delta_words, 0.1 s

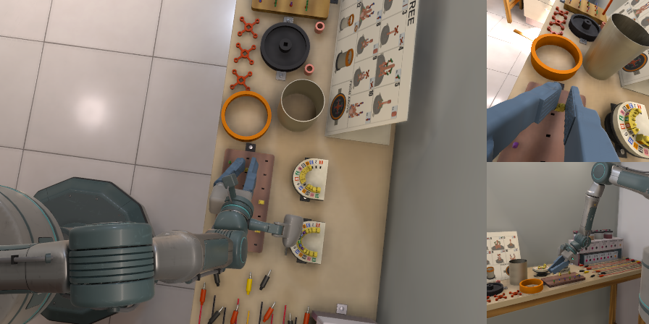R 32 1230 153, 22 64 74, 98 -10 -20, 11. Base. Camera 1301, 1 99 13, 100 -1 0

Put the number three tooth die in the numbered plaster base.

R right 9 up 31 tipnear 5 cw 5 tipleft 5 close 2 B500500500
